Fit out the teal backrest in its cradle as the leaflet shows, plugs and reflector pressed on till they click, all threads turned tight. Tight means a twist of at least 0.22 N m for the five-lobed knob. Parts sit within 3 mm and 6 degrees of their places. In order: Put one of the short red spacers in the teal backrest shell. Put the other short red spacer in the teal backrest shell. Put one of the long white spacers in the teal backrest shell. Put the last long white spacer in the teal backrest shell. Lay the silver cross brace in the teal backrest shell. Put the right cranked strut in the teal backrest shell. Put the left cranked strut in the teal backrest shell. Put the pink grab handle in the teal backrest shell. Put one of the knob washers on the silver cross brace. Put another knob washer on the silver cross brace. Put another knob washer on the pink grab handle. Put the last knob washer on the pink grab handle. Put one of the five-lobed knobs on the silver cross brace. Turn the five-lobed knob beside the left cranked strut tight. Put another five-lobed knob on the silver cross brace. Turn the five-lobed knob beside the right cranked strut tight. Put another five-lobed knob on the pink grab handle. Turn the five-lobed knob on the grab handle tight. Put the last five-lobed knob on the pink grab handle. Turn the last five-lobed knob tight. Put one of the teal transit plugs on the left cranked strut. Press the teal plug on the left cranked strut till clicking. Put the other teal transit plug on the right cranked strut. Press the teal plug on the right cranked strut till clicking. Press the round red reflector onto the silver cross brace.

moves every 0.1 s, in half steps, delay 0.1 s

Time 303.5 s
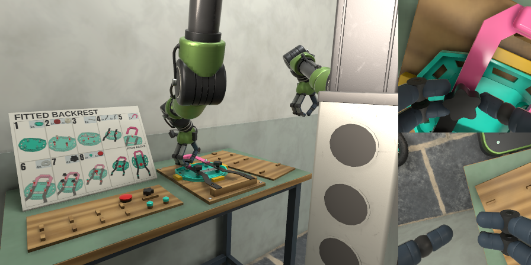C511 R609533505500600500410500456023t500480629i512520631m488520631e600502414 L490578486501600500561500579023t500520628i512479630m488481630e501500392

L501498498499568502500t500490494i500510495m500509496
L499496496498610501500i500509497
L501496496499634498500t500490495i500509497m500509496
L499496496499642498500
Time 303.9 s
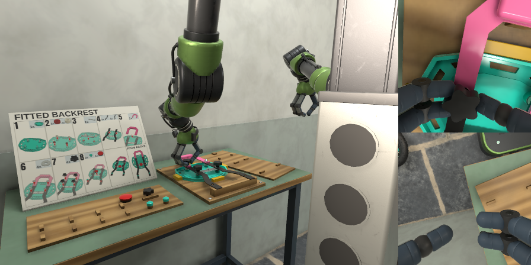C511 R609533505500600500410500456023t500480629i512520631m488520631e600502414 L490579486499600499592501540016t500517626i512483629m488483629e498497400

L499496498499642498500t500488494i500510496m500511496
L499496498499642498500t500486492i500511495m500512494
L499496496498642499500t500485491i500512494m500513493
L499496496498644499500
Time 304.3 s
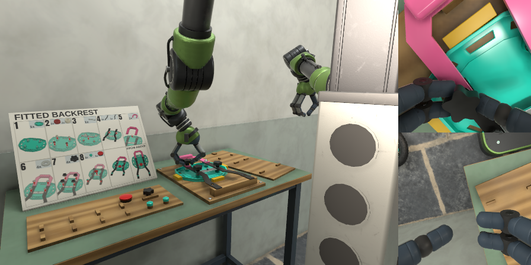C511 R609533505500600500410500456023t500480629i512520631m488520631e600502414 L490579486499600501595501469015t500516627i512484629m488484629e495489416

L499494498498644499500
L499494498498644501500
L499494498498642501500
L498496499498644501500
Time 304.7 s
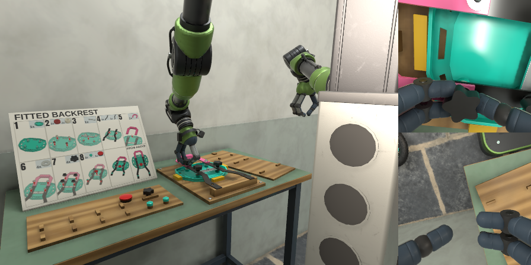C511 R609533505500600500410500456023t500480629i512520631m488520631e600502414 L490579486500600500542500409015t500516627i512484629m488484629e497480427

L498496499498644501500
L498496501501644502500
L498496501501644502500
L500496500501644502500
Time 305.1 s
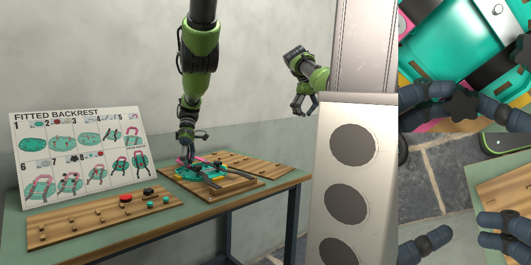C511 R609533505500600500410500456023t500480629i512520631m488520631e600502414 L490579486501600500462500408015t500516627i512484629m488484629e504484424

L500496500501644502500
L501498502501644502500
L501498502502644501500
L501498502502644501500
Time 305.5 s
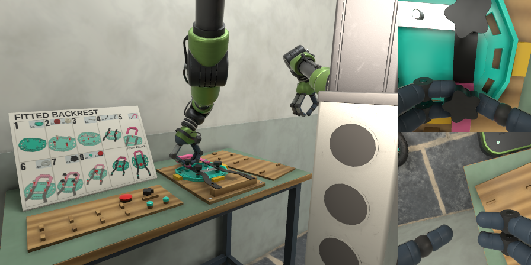C511 R609533505500600500410500456023t500480629i512520631m488520631e600502414 L490579486501600499406501465015t500516627i512484629m488484629e507493410

L502496501502646501500
L502496501502634501500
L502496499505612503500
L502496499504578501500
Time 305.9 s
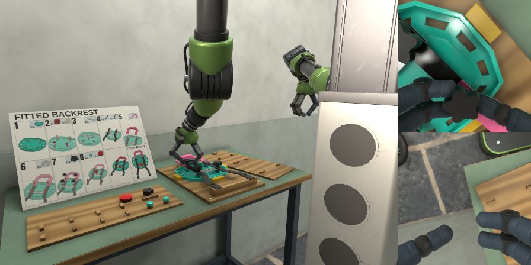C511 R609533505500600500410500456023t500480629i512520631m488520631e600502414 L490579486501600498410501543015t500516627i512484629m488484629e507499395

L502496499504544501500
hold
hold
hold
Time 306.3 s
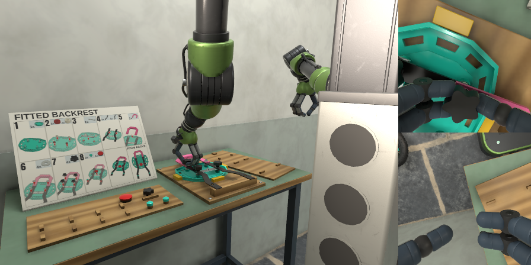C511 R609533505500600500410500456023t500480629i512520631m488520631e600502414 L490579486500600499423501564015t500516627i512483629m488484629e507500392

hold
Lt500492496i500507497m500507497
Lt500501500i500501500m500501500
Lt500501500i500499500m500499500
Lt500502500i500498500m500497500
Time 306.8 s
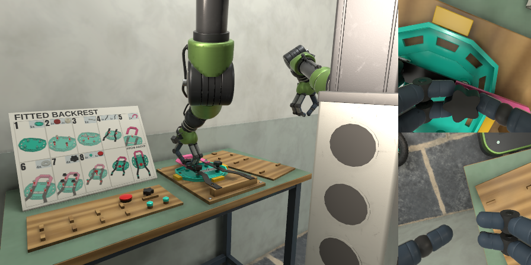C511 R609533505500600500410500456023t500480629i512520631m488520631e600502414 L490578486500600499423500564018t500519627i512482630m488484630e507500392

Lt500503499i500496499m500496499
Lt500506500i500493500m500492500
Lt500508501m500490500
Lt500506502i500496501m500491501
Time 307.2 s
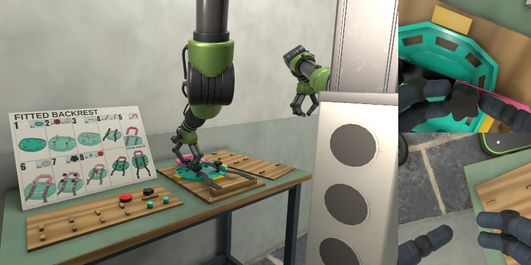C511 R609533505500600500410500456023t500480629i512520631m488520631e600502414 L490578486500600500424500565033t500526628i512476630m488475630e507500392

Lt500502502m500496501
Lm500500501
L498480494500498500500i500501500m500501500
L495448491500492500500t500497499i500503500m500503500
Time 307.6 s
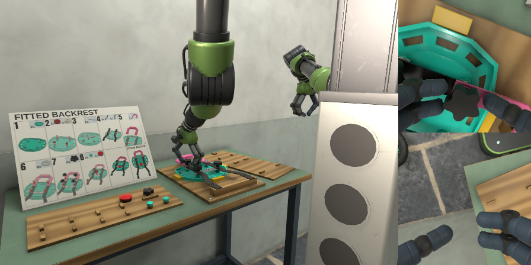C511 R609533505500600500410500456023t500480629i512520631m488520631e600502414 L490578486500600500424500565035t500527629i512475630m488473630e507500391

L485430471500468500500t500499500i500501500m500501500
L468440441501432498500i500499500m500501500
L454464415501402498500
L444486402502386499500
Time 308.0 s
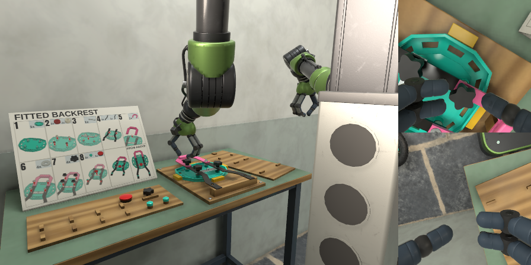C511 R609533505500600500410500456023t500480629i512520631m488520631e600502414 L486568479501600500408501539033t500526629i512476630m488475630e507501386

L441494398500380500500
L441500396500378500500
L441498396500378500500
L443500396500378500500
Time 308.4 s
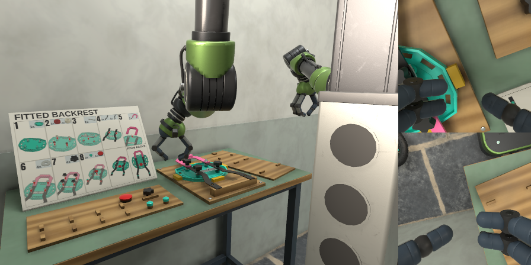C511 R609533505500600500410500456023t500480629i512520631m488520631e600502414 L476568462501600502404502471034t500526629i512475630m488475630e506502381

L443500396504380499500
L442500394512384499500
L445514397516392499500
L450538408515402500500
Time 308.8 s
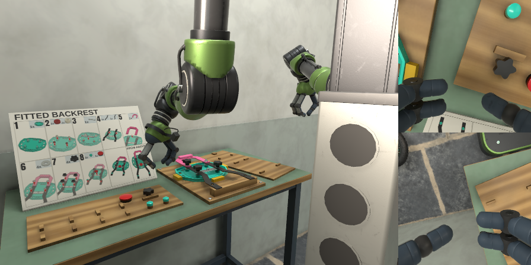C511 R609533505500600500410500456023t500480629i512520631m488520631e600502414 L466568445499600508444506417034t500526629i512475630m488475630e505503374

L463558432504422499500
L478568461489446497500
L489556484482470497500
hold
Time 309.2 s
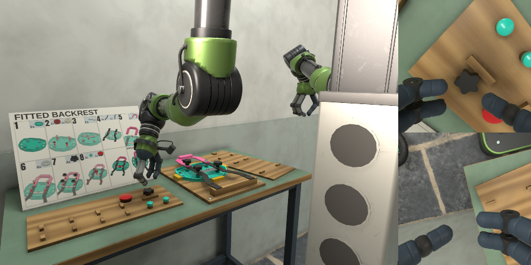C511 R609533504500600500410500456023t500480629i512520631m488520631e600502414 L461578436497600506478505403034t500526629i512475630m488475630e504503375

hold
hold
L503498497500500500500
hold
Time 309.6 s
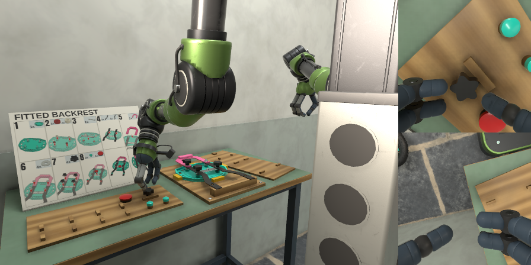C511 R609533505500600500410500456023t500480629i512520631m488520631e600502414 L461580436498600503480502402034t500526629i512475630m488475630e503503376

L501502498
L500510500497500497500
L499520498494500495500
L499526498
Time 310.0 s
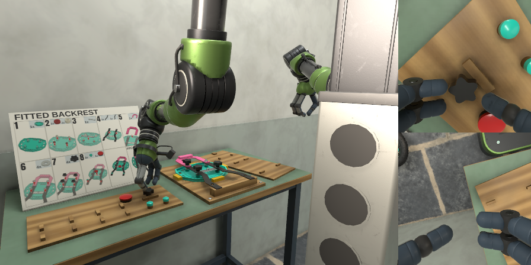C511 R609533505500600500410500456023t500480629i512520631m488520631e600502414 L461582436499600501480501402034t500526629i512475630m488475630e502503378

L501528496
L501520498
hold
hold
